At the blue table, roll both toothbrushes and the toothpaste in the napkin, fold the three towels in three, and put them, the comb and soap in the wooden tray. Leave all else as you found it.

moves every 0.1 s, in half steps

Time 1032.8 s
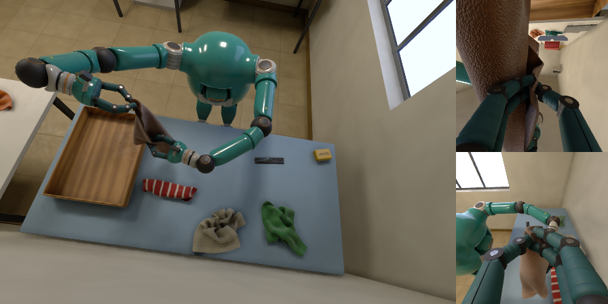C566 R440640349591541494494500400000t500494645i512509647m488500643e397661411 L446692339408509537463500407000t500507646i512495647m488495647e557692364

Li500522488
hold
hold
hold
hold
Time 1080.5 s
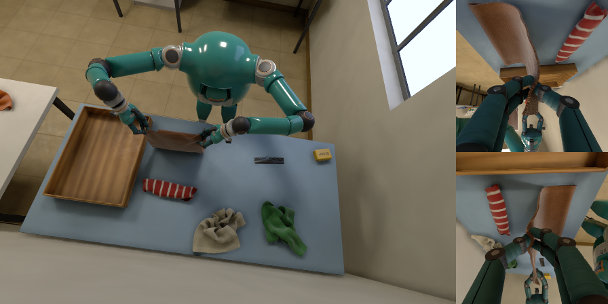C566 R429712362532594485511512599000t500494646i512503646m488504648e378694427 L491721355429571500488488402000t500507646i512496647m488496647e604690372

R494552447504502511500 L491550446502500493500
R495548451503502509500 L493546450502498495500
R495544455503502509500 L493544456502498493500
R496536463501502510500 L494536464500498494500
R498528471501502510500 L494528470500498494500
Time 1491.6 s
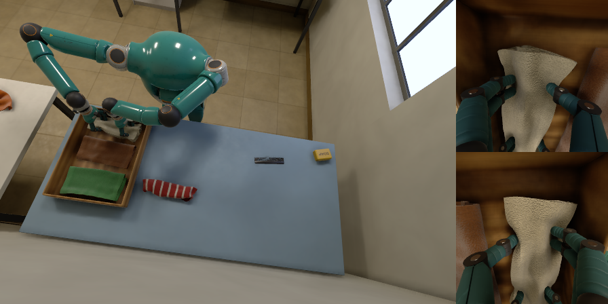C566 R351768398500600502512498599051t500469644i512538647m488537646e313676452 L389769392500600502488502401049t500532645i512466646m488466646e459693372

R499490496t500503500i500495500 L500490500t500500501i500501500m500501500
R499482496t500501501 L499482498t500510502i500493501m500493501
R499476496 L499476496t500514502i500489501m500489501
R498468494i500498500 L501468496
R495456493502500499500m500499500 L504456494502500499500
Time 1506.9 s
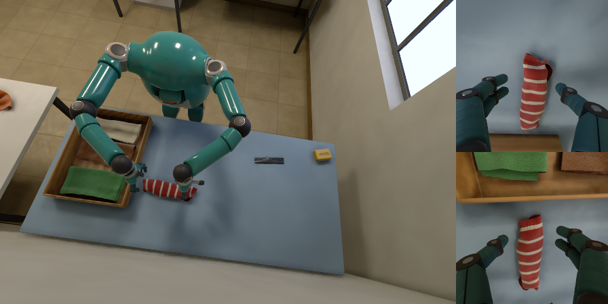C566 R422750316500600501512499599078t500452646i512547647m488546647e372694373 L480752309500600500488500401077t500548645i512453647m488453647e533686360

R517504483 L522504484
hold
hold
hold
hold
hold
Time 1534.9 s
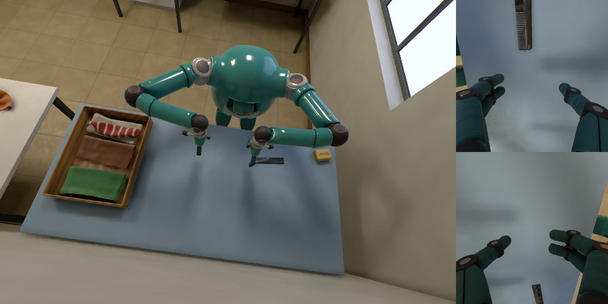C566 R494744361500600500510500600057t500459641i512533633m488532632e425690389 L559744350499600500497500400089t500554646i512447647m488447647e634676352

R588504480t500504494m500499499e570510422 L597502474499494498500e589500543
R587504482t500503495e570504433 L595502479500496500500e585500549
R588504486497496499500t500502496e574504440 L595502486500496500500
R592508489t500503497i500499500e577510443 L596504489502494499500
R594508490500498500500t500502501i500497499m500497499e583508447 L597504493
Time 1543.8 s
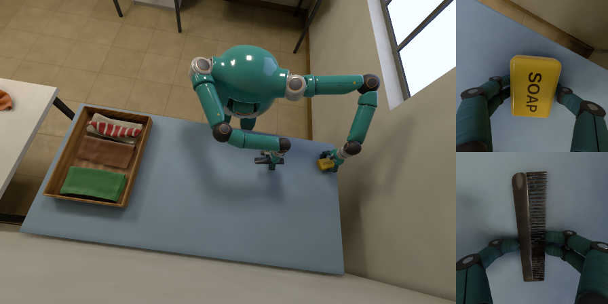C566 R590777356500600500498500600037t500473629i512527630m488527630e517709365 L675772355500600500526500403059t500540645i512464647m488463647e682674418

Rt500500501i500496501m500496501
Rt500499500i500500501m500500501
Rt500501499i500499499m500499499
Rt500502499i500499499
Rt500504499i500497499m500498499
hold
Rm500497500
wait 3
L500498500
R498496501 L500492500
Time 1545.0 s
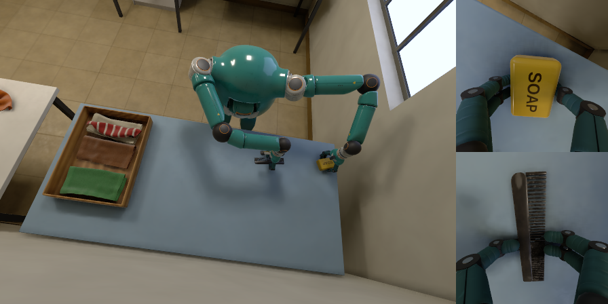C566 R590777356500600500498500600035t500473629i512525630m488525630e517709365 L675771355500600500526500403059t500540645i512464647m488463647e682674418

R498488501 L500484500
R500482500 L499480498
R500480500 L499480498
R500482500 L500482500
R500482500 L500482500
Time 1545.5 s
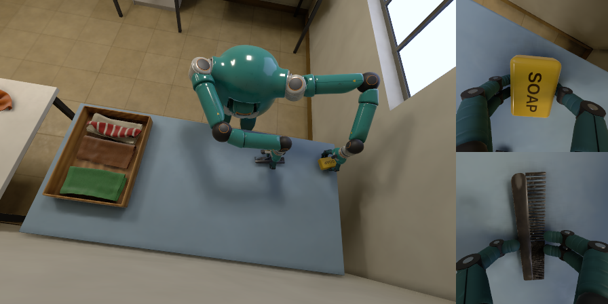C566 R590772356500600500498500600034t500474629i512524630m488524630e516707364 L675767354500600500526500403059t500540645i512464647m488463647e682674420

R500482500 L498480501
R500482500 L498480501e502504512
R500482500 L500482500
R500484500 L501484502
R500490500 L501490502
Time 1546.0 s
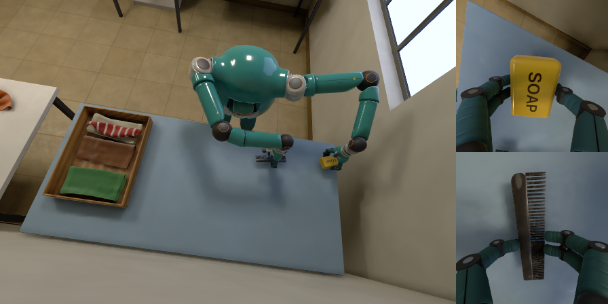C566 R590767356500600500498500600034t500474629i512524630m488524630e516704364 L675762355500600500526500403059t500540645i512464647m488463647e682674423

hold
hold
R487492492500502500500e488488496 L481492494500504500500
R471482485 L461482491500506500500
R462476482500502500500 L445476488500506500500
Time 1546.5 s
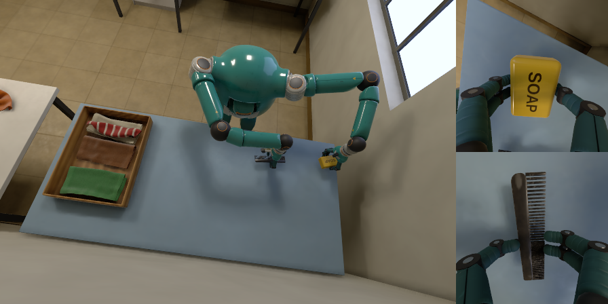C566 R587765354500600500499500600034t500474629i512524630m488524630e513702363 L671760353500600500523500403059t500540645i512464647m488463647e682673422

R457478481 L440476487500506500500
R455476480500502500500 L438474486500508500500
R452474477500504500500 L431474486500508500500
R451476475 L429478485500506500500
R449480476503502501500 L427482485500506500500
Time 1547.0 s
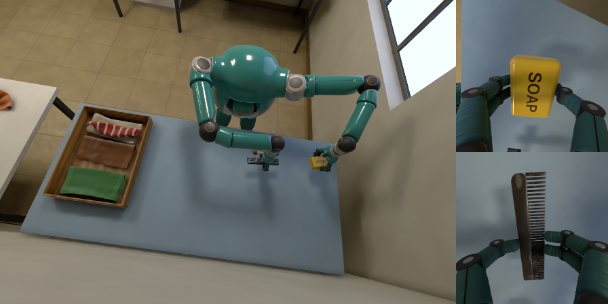C566 R574758348500600500501500600034t500474629i512524630m488524630e501699360 L653753349500600500517500402059t500540645i512464647m488463647e682674415

R446484474503502501500 L423484487500508500500
R445486471500504500500 L419486486500508500500
R442488467 L414488486500508500500
R439488466500502500500e449486499 L410490485500508500500
R437488465501504502500 L405490485501508502500e472506425
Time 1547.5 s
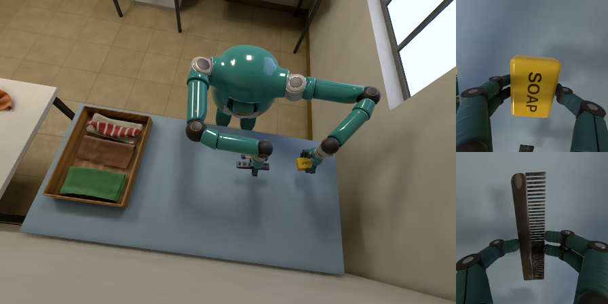C566 R559754339500600500504500600034t500474629i512524630m488524630e487697359 L630750344500600500510500401059t500540645i512464647m488463647e678676399

R434488464 L402490486501508502500
R434490464500502500500 L400490487500506500500
R432492463500504500500 L398494487502506499500
R434490462 L398492487500508500500
R436492463500502500500 L399492491500508500500e435496425
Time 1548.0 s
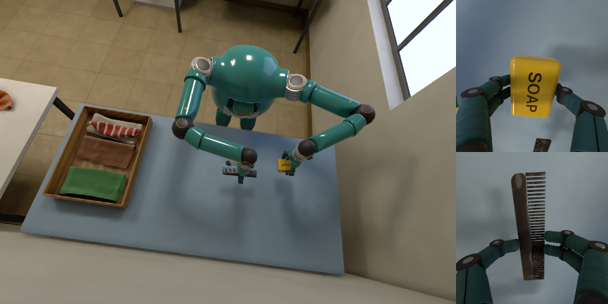C566 R540751329500600500507500600034t500474629i512524630m488524630e473695360 L602748340500600500503500400059t500540645i512464647m488463647e666678376

R437496465500504500500 L402494492500508500500
R437496465 L402496494500508500500
R439498466498502501500 L403498496500506500500
R440498468498504501500 L402496499498506501500
R437498467500504500500 L398496500499506503500
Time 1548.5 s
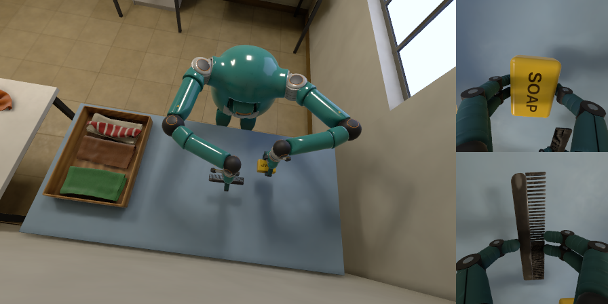C566 R523751319500600500510500600034t500474629i512524630m488524630e463695363 L574747338501600500496500400059t500540645i512464647m488463647e645678357

R435498466500504500500 L394498499501506502500e406496457
R436500468 L394498499500506500500
R437498467500502500500e478492510 L394496501498506501500
R437498467500504500500 L395498503498506501500
R440498468498504501500 L397498502500506500500
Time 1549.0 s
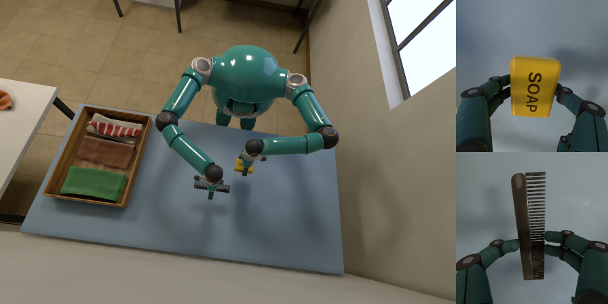C566 R505750309500600500513500599034t500474629i512524630m488524630e456694365 L545747337500600500491500400059t500540645i512464647m488463647e618678347

R443500471m500497499 L401498503501506502500
R445498471500504500500 L408498503499506503500
R451498475500504500500 L418498501498506501500
R458500477498504501500 L424498501498506501500
R464500481 L435498502498506501500
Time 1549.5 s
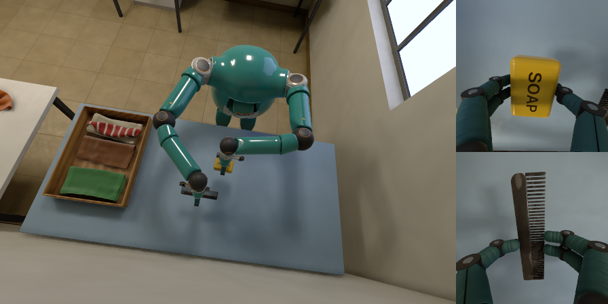C566 R491750302500600500516500599034t500474629i512524630m488524630e454695366 L520746337500600500485500401059t500540645i512464647m488463647e593680347

R471500485500502500500 L449498501500506500500
R484500491 L473498501
R495500498
L502500499499500503500
hold
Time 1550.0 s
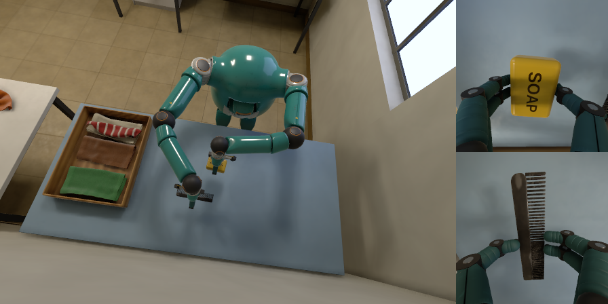C566 R487750300500600500517500599034t500474629i512524630m488524630e454695366 L513746337500600500482500402059t500540645i512464647m488463647e587681348

L500500500
hold
B500499500
B500497500
B500494500
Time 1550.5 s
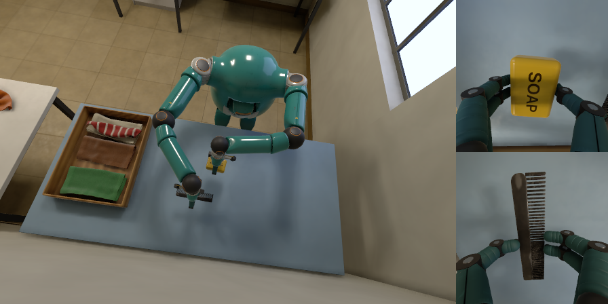C566 R486750300500600500517500598034t500474629i512524630m488524630e453695366 L512746338499600500482500402059t500540645i512464647m488463647e586681348

B500491500
B500489500
B500486500
B500484500
B500482500
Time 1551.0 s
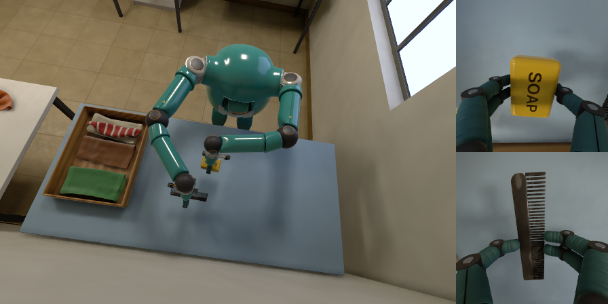C566 R479750301500600500517500598034t500474629i512524630m488524630e447695367 L505746338500600500482500402059t500540645i512464647m488463647e580681349

B500480500
B500477500
B500475500
B500474500
B500472500
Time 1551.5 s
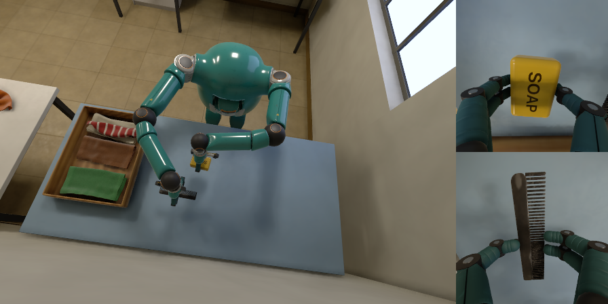C566 R465750302500600500517500598034t500474629i512524630m488524630e434695369 L491746340500600500482500402059t500540645i512464647m488463647e567681350

B501470500
B501468500
B500467500
B500466501
B500465501
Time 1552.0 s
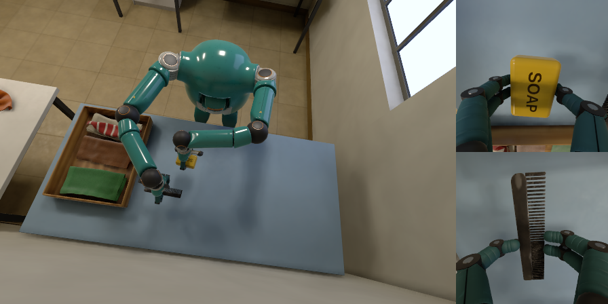C566 R448750304500600500517500599034t500474629i512524630m488524630e416695371 L474746342500600500483500402059t500540645i512464647m488463647e549681352

B500463500
B500462500
B500461500
R500500500 B500462500
B500462500
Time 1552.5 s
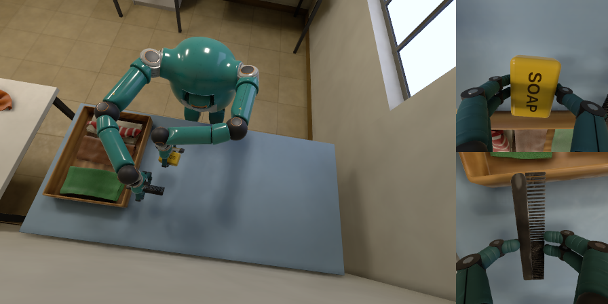C566 R426750307500600500517500599034t500474629i512524630m488524630e395695373 L452746345500600500482500402059t500540645i512464647m488463647e529681355

B500461500
B500460500
B501460500
B501461500
B500462500
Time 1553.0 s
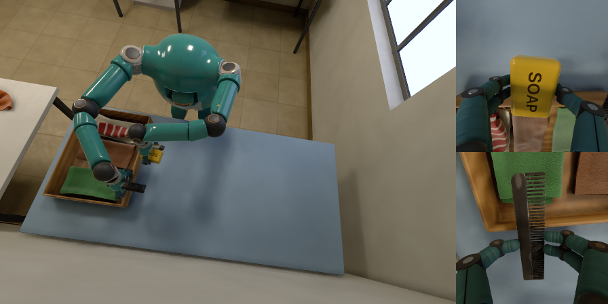C566 R405750309500600500517500599034t500474629i512524630m488524630e374695376 L431746347500600500483500402059t500540645i512464647m488463647e507681357

B500462500
B500463500
B500463501
B500465501
B500466500
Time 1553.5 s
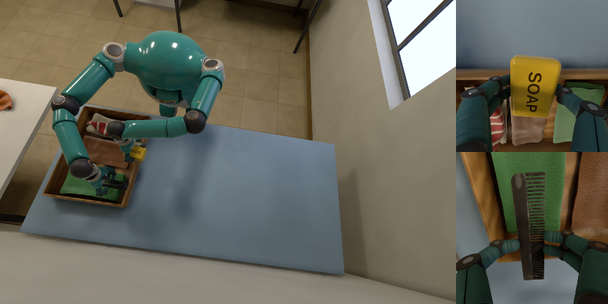C566 R385750312500600500517500599034t500474629i512524630m488524630e353695378 L411746350500600500483500402059t500540645i512464647m488463647e486681360

B500467500
B500468500
B500470500
B500473500
B500474500
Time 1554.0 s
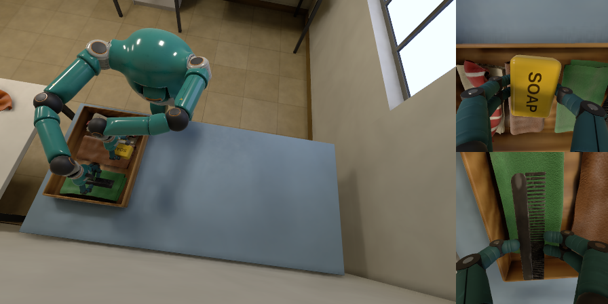C566 R368750314500600500517500599034t500474629i512524630m488524630e337695380 L394746352500600500483500402059t500540645i512464647m488463647e470681362

B500476500
B500478500
B501480500
B501482500
B500484500
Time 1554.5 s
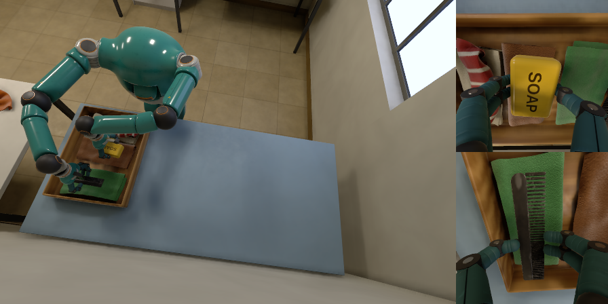C566 R357750315500600500517500599034t500474629i512524630m488524630e325695381 L383746353500600500483500402059t500540645i512464647m488463647e458681363

B500487500
B500489500
Rt500503499i500498500m500496498 B500492500
B500494500
hold
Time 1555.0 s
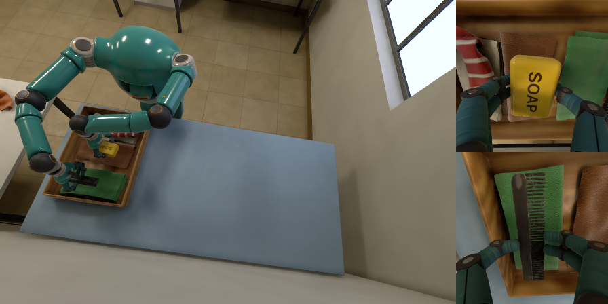C566 R352750315500600500517500599034t500474630i512524630m488524630e319695382 L378746353500600500483500402059t500540645i512464647m488463647e452681364

hold
hold
hold
hold
R502514499500498500500 L499512504
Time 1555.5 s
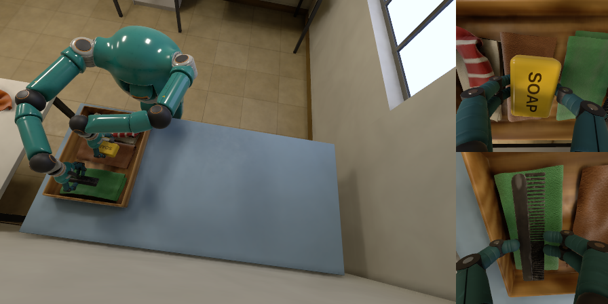C566 R352750315500600500517500599034t500474630i512524630m488524630e319695382 L378747353500600500483500402059t500540645i512464647m488463647e452681364

R506528500 L500528506
R509536501500498500500 L501538508
R510536499500496500500 L499538509
R508538499500496500500 L499538509
R508538499 L499538509
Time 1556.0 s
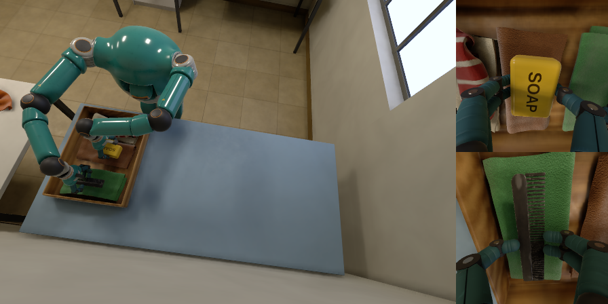C566 R355760315500600500514500599034t500473630i512524630m488524630e320700381 L378757356500600500483500402059t500540645i512464647m488463647e452686363

R508532499 L500534506
R506530500 L501530502
R504526499499498498500 L501526502
R502522499 L501522502
R502518499 L500518500
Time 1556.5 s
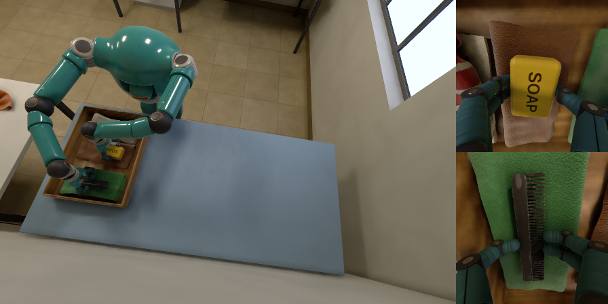C566 R356768315501600500513500599034t500473630i512524630m488524630e321704381 L378765357500600500483500402059t500540645i512464647m488463647e451691363

R502514499 L500514500
R500510500 L500510500
R500508500 L500506500
hold
Ri500497499m500497499
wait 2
L500502500
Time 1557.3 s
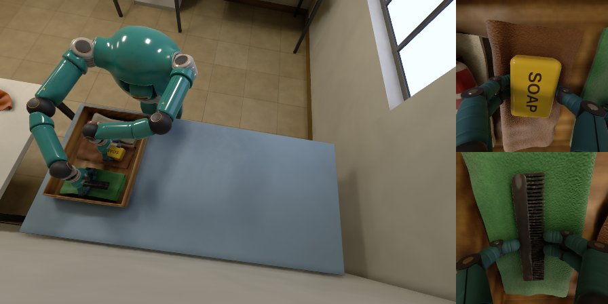C566 R356770315500600500513500599034t500473630i512524630m488524630e322706381 L378767356500600500483500402059t500540645i512464647m488463647e451692363

L500504500i500520496
Rt500501499i500499500m500499500 Lt500482497i500513498m500513498
Rt500497500i500504500m500504500 L499502498t500497500i500499500m500499500
Rt500494500i500507500m500507500 Lt500508500i500489500m500490500
Ri500507500 Lt500510500i500488500m500489500
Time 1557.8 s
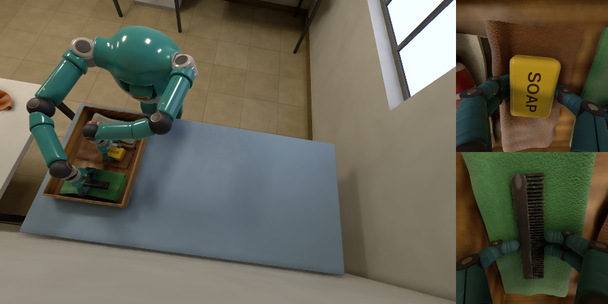C566 R356770315501600500513500599039t500471629i512527631m488527630e322706381 L378767356500600500483500402063t500541645i512461647m488460647e451692363

Rm500505500 Lt500511500i500488500m500489500
L500500500t500505500i500491500m500492500
Lt500501500i500494499m500494499
Lt500499500
hold
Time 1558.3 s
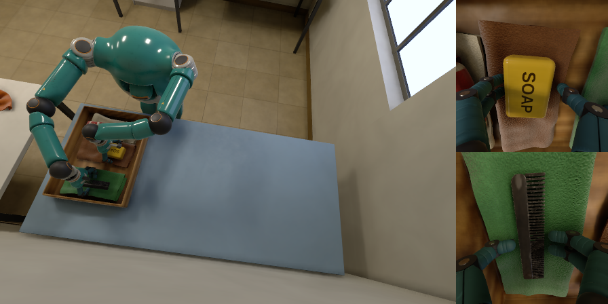C566 R356770315501600500513500599047t500467630i512531631m488532630e322706381 L378767356500600500483500402083t500550645i512449646m488449646e451693363

L500498500i500499500m500499500
Li500501500
Li500503500m500501500
hold
Lm500502501
Li500502501
R500498500 Lt500502500i500499500m500500501
R500494500 L500496500i500499500m500499500
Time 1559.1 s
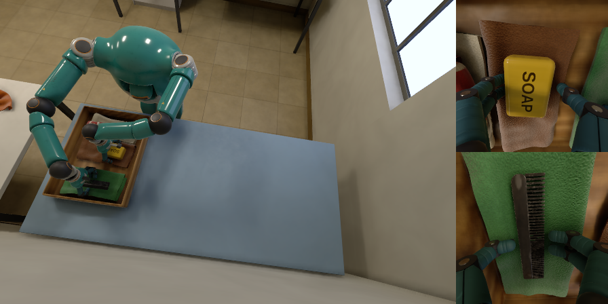C566 R356770315500600500513500599047t500467630i512531631m488532630e322706381 L378767356500600500483500402082t500550645i512451646m488451647e451692363

R500490500 L501490502
R500486500 L501486502i500499500
R499480503t500497504i500505506m500504506 L501480502t500504500i500495500m500496500
R499470503t500496504i500505505 L501472502
R497464503 L503464501
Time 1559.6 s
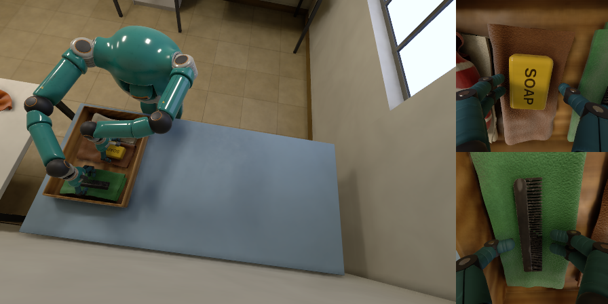C566 R356765315501600500513500599053t500465633i512535635m488535635e321703381 L378762357499600500483500402089t500554645i512447646m488447647e452690363

R495458504i500501501m500501501e494470500 L504456501i500499500
R492452507t500497504i500504506m500504505 L507452502t500504500i500496500m500496500
R484448516t500489512i500512511m500513511 L513452502t500509500i500491500m500490500
R475448526t500485511i500512510m500513510 L522452501499498498500t500509500
R462444537i500509505m500509505 L530450500
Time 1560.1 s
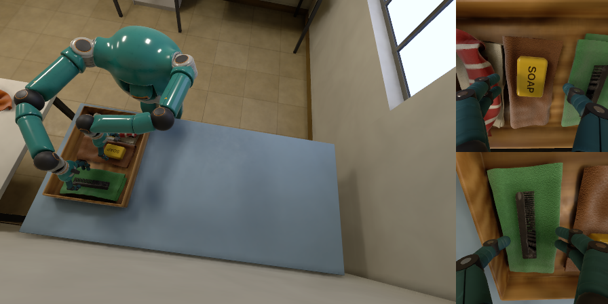C566 R352751319501600500513500599076t500454644i512547645m488547645e315696384 L381749357500600500483500401105t500562646i512439646m488439647e455682363

R449442548501500502500 L539448497500496500500i500498500
R443442556m500501500 L545448497
R442444559 L550448497502498499500
R442448557 L548454498502498499500
R445454553 L544458497
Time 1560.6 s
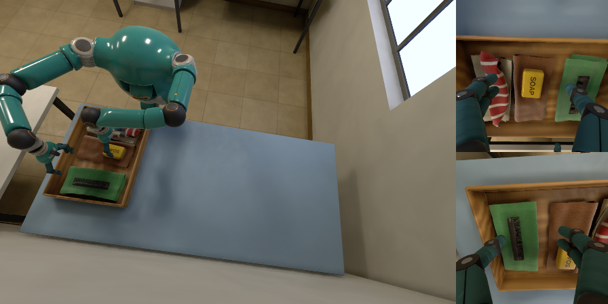C566 R337736333500600499513501599085t500448646i512550646m488550646e298688397 L394735356499600500486500401110t500564645i512437646m488437647e468675363

R455462546502498499500 L535466498500496500500
R467472533e474480535 L527474499
R484486514 L513486500
hold
hold
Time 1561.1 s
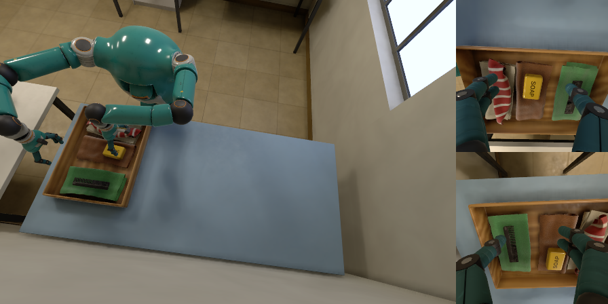C566 R329729341500600500512500599085t500448646i512550646m488550646e292684404 L399729356499600500487500401110t500564645i512437646m488437647e474672364

R500500500
L500500500
hold
hold
hold
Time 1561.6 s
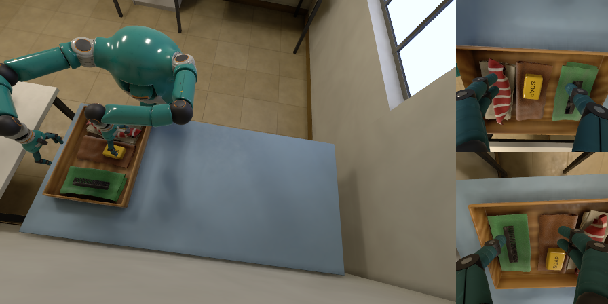C566 R329729341500600500512500599085t500448646i512550646m488550646e292684404 L399729356499600500487500401110t500564645i512437646m488437647e474672364

hold
hold
hold
hold
hold
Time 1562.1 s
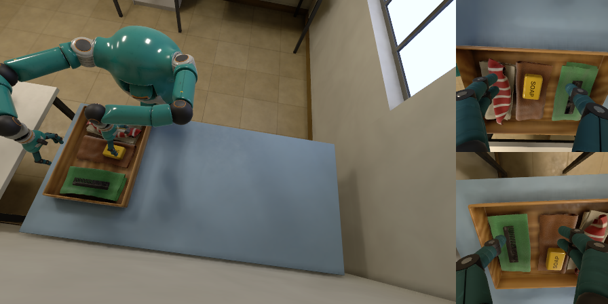C566 R329729341500600500512500599085t500448646i512550646m488550646e292684404 L399729356499600500487500401110t500564645i512437646m488437647e474672364

done
